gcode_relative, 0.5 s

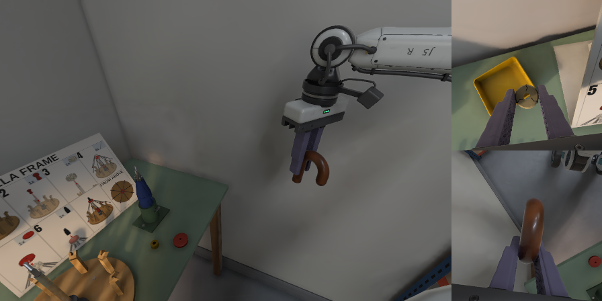R 390 -372 305, 0 0 -100, 0 100 0, 22. L 587 440 105, 40 26 -88, 55 -84 0, 35. Base. Camera 149 -41 599, 74 -39 -56, -46 -89 0

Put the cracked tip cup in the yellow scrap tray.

T1 G91 G1 X0.0 Y0.0 Z0.0 A0.0 B0.0 C0.0 S0.0
T2 G91 G1 X0.4 Y51.7 Z-23.4 A-0.1 B0.0 C6.7 S31.6
